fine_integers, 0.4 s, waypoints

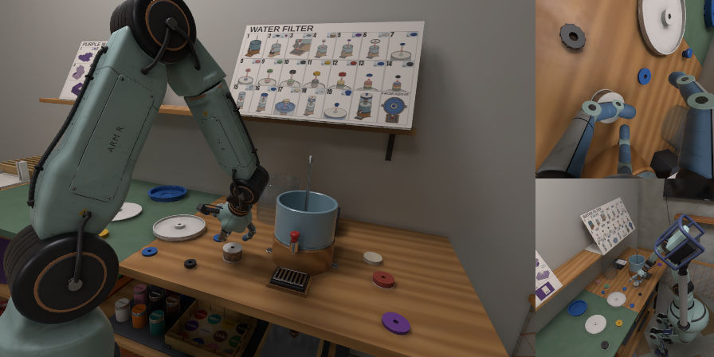R 397 -33 77, 39 44 -81, 92 -13 37, 77, tips 0 8 130, 65 37 147, -49 28 146. Base. Camera -274 -387 484, 90 32 -29, 34 -94 5
39741,-3344,7650,-21244,-20337,-9480,7682,0,808,12950,6454,3743,14667,-4910,2804,14638,0,0,0

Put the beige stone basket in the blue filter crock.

39745,-3345,7656,-21243,-20340,-9481,8297,0,-1864,13852,6650,3822,14674,-4873,2773,14640,-8,14,-1
